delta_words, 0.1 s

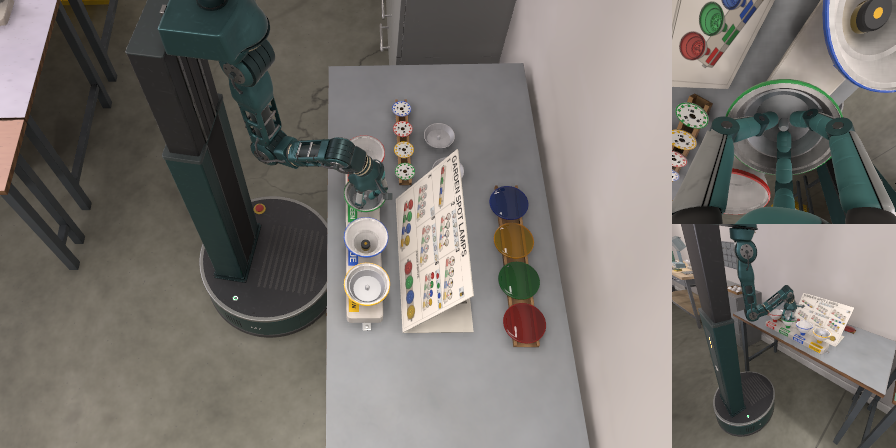R 41 1630 960, -2 100 -1, -99 -2 -12, 18, tips 0 -17 151, 15 9 151, -15 9 151. Base. Camera 1741, -2 88 47, 100 3 0

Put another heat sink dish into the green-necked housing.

R down 1 tipaway 0 open 13t500493501i506504501m495503501 B500500500
